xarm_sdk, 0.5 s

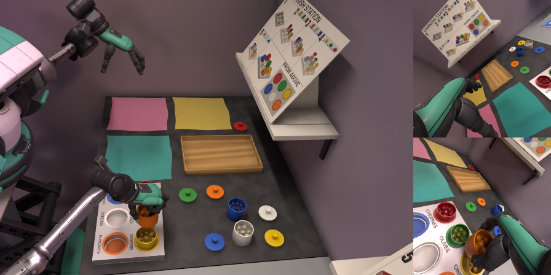R 499 -178 897, 1 1 -100, 88 47 1, 53, tips 15 12 124, 24 79 125, 7 81 125, -10 43 56, -22 42 51. L 417 202 1138, 0 0 -100, -100 -1 0, 96, tips 15 12 123, 21 -106 124, 4 -106 125, -13 -107 122, -28 -104 102. Base. Camera 522 -800 1694, 15 76 -64, 99 -12 10
right.set_servo_cartesian([499.0, -178.0, 896.7, 179.5, -0.2, 118.2])
right.set_gripper_position(465)
right.move_thumb(14.8, 12.4, 124.2)
right.move_index(24.2, 78.8, 125.3)
right.move_middle(6.7, 81.0, 124.9)
right.move_ring(-10.0, 43.4, 55.7)
right.move_little(-21.9, 41.7, 50.5)
left.set_servo_cartesian([417.4, 202.0, 1138.0, 179.9, 0.3, -89.5])
left.set_gripper_position(850)
left.move_thumb(15.1, 12.0, 123.1)
left.move_index(21.1, -105.7, 124.2)
left.move_middle(4.0, -106.2, 125.3)
left.move_ring(-12.5, -106.9, 121.5)
left.move_little(-28.1, -104.4, 102.2)
base.move(0.0, 0.0, 0.0)

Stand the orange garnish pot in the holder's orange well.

right.set_servo_cartesian([418.4, -211.7, 893.3, 180.3, -0.3, 120.0])
right.set_gripper_position(337)
right.move_thumb(15.2, 27.3, 122.3)
right.move_index(23.5, 71.5, 124.6)
right.move_middle(6.5, 72.4, 123.3)
right.move_ring(-10.3, 42.8, 55.9)
right.move_little(-21.3, 41.3, 50.7)
left.set_servo_cartesian([417.2, 202.1, 1138.0, 179.9, 0.3, -89.5])
base.move(-0.1, 0.0, 0.0)
